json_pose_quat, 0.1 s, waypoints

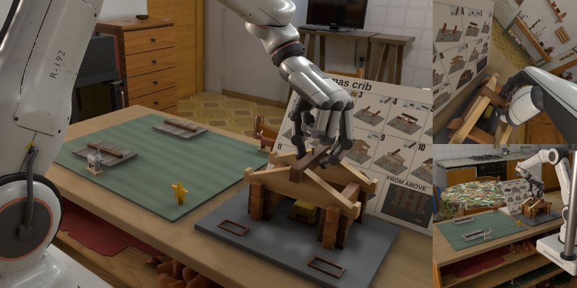R 611 -150 163, -16 0 -99, 4 -100 0, 33, tips 21 39 177, 34 93 179, 9 93 178, -14 57 93, -31 56 84. Base. Camera -101 -455 502, 72 57 -39, 62 -78 1
{"arm": {"position": [0.611, -0.150, 0.163], "rotation": [0.000, 0.997, 0.018, -0.079], "gripper": 0.033, "thumb": [0.021, 0.039, 0.177], "index": [0.034, 0.093, 0.179], "middle": [0.009, 0.093, 0.178], "ring": [-0.014, 0.057, 0.093], "little": [-0.031, 0.056, 0.084]}, "base": [0.000, 0.000, 0.000]}

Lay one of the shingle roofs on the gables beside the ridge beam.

{"arm": {"position": [0.611, -0.150, 0.173], "rotation": [-0.003, 0.997, 0.023, -0.077], "gripper": 0.034, "index": [0.034, 0.094, 0.178], "little": [-0.030, 0.055, 0.084]}, "base": [0.000, -0.001, 0.000]}
